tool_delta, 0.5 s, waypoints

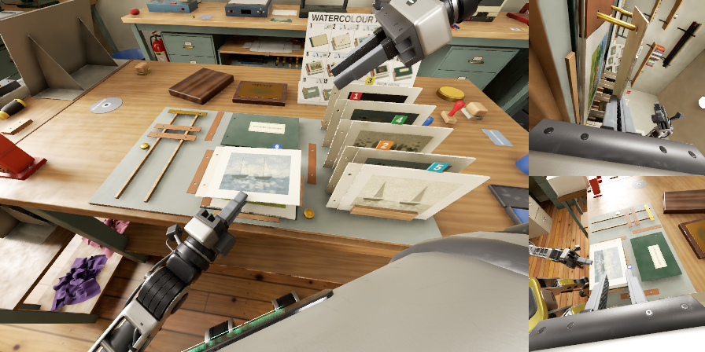R 128 144 329, -70 70 10, 13 0 99, 30. L -50 359 217, 55 -4 83, -7 -100 0, 3. Base. Head -20 52. Camera 432, 0 79 62, 100 0 0

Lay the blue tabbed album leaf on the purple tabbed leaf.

R500500500 L502493501500500500497 B500500500
